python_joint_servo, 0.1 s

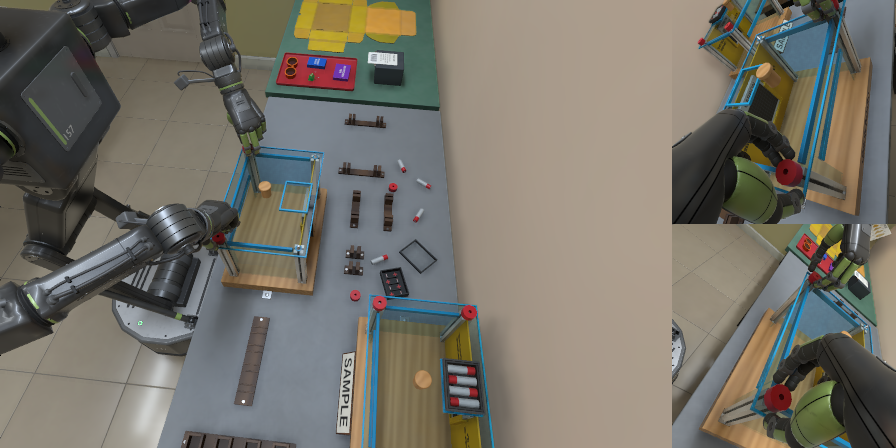R joints 86 61 -89 107 114 -61 -48, 421 -184 212, 0 0 -100, 5 100 0, 31, tips 15 24 124, 24 70 125, 6 70 125, -10 40 66, -21 39 59. L joints 93 52 -98 123 73 -51 27, 420 97 213, -1 1 -100, -63 77 1, 31, tips 14 -24 124, 23 -70 125, 6 -70 125, -10 -40 66, -21 -39 60. Torso joints 454. Base. Camera 701 -570 892, -3 55 -83, 100 9 3
right.servo_j([1.502, 1.058, -1.560, 1.869, 1.984, -1.066, -0.844])
right.gripper.move(0.031)
right.move_thumb(0.015, 0.024, 0.124)
right.move_index(0.024, 0.070, 0.125)
right.move_middle(0.006, 0.070, 0.125)
right.move_ring(-0.010, 0.040, 0.066)
right.move_little(-0.021, 0.039, 0.059)
left.servo_j([1.620, 0.902, -1.711, 2.144, 1.272, -0.882, 0.464])
left.gripper.move(0.031)
left.move_thumb(0.014, -0.024, 0.124)
left.move_index(0.023, -0.070, 0.125)
left.move_middle(0.006, -0.070, 0.125)
left.move_ring(-0.010, -0.040, 0.066)
left.move_little(-0.021, -0.039, 0.060)
torso.move(0.454)
base.move(0.000, 0.000, 0.000)

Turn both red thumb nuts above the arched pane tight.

right.servo_j([1.466, 0.939, -1.506, 1.699, 2.118, -1.320, -1.252])
right.move_index(0.024, 0.071, 0.125)
right.move_little(-0.022, 0.039, 0.059)
left.servo_j([1.598, 0.847, -1.688, 2.235, 0.992, -1.106, 1.029])
left.move_thumb(0.015, -0.024, 0.124)
left.move_index(0.023, -0.069, 0.125)
